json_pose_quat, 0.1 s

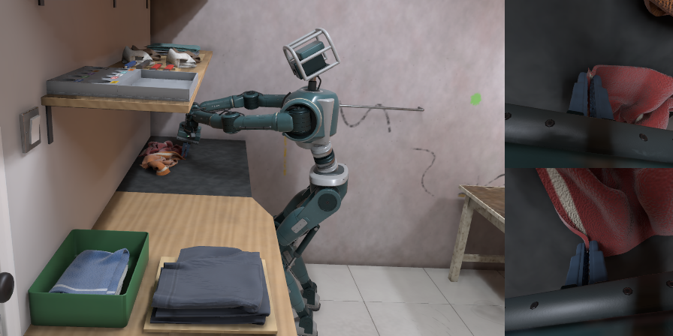R 678 -169 815, 19 4 -98, 98 11 19, 4. L 632 -16 817, 23 -2 -97, 95 24 21, 6. Base. Camera -141 2184 1516, 18 -93 -31, -98 -21 6
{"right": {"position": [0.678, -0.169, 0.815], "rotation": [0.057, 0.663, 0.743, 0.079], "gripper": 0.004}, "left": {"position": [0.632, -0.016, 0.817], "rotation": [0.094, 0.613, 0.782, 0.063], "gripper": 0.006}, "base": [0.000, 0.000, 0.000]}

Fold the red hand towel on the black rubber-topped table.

{"right": {"position": [0.678, -0.170, 0.811], "rotation": [0.055, 0.663, 0.743, 0.078], "gripper": 0.000}, "left": {"position": [0.631, -0.016, 0.814], "rotation": [0.090, 0.614, 0.782, 0.061], "gripper": 0.007}}
